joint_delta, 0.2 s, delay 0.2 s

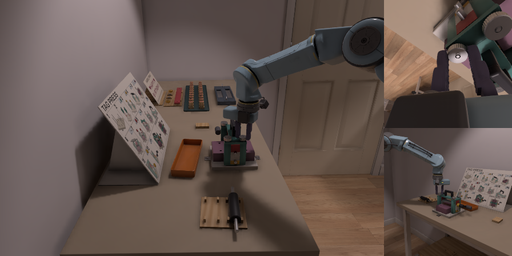R joints 11 57 22 63 -41 75 -123, 718 -5 125, -1 1 -100, 92 39 -1, 25. Torso joints 580. Base. Camera 127 605 529, 76 -51 -41, -57 -82 -3

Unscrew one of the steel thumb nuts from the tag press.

R519507534493468512313475 B500500500
